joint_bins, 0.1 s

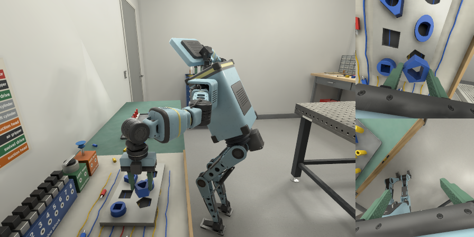R joints 160 66 -85 123 -48 115 -113, 307 -303 331, 0 0 -100, 0 -100 0, 110. L joints 117 120 -86 52 -92 93 -131, 17 852 91, 0 1 -100, -89 -45 -1, 51. Torso joints 400. Base. Camera -381 1263 528, 48 -81 -33, -87 -49 -4

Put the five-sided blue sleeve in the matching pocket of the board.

128 128 128 128 128 128 128 255 131 128 122 129 129 124 128 95 128 128 128 128
